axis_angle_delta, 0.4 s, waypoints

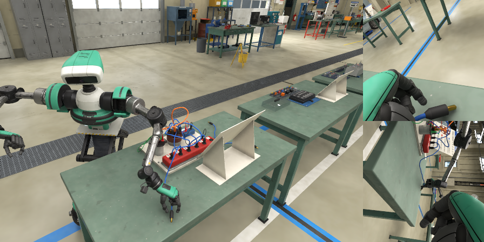R 466 -247 179, 66 40 -64, -42 90 12, 15, tips 15 26 124, 15 69 125, 6 43 74, -10 40 66, -21 39 59. L 618 568 28, 21 16 -96, -4 -98 -17, 20, tips 15 -22 124, 15 -71 125, 6 -43 74, -10 -40 66, -21 -39 59. Base. Camera 1359 620 917, -88 -3 -48, -6 100 4

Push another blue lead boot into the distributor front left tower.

right position: 0.0 0.0 0.0; gripper: 1.5; thumb: 0.0 0.0 0.0; index: 0.0 0.0 0.0; middle: 0.0 0.1 0.0; ring: 0.0 0.0 0.0; little: 0.1 0.0 0.0
left position: 0.6 -0.2 -0.2; gripper: 2.0; thumb: -0.1 0.0 0.0; index: 0.0 0.0 0.0; middle: 0.0 0.0 0.0; ring: 0.0 0.0 0.0; little: 0.0 0.0 0.0
base: 0.0 0.0 0.0
